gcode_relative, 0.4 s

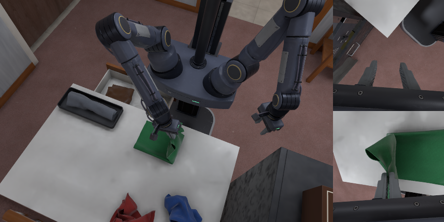R 395 19 941, 0 34 -94, 0 -94 -34, 3. L 244 364 1023, 0 0 -100, -82 -57 0, 45. Base. Camera 800 98 1940, -45 -13 -88, -36 93 5

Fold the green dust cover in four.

T1 G91 G1 X-1.0 Y-8.3 Z-2.7 A1.4 B0.0 C0.0 S0.0
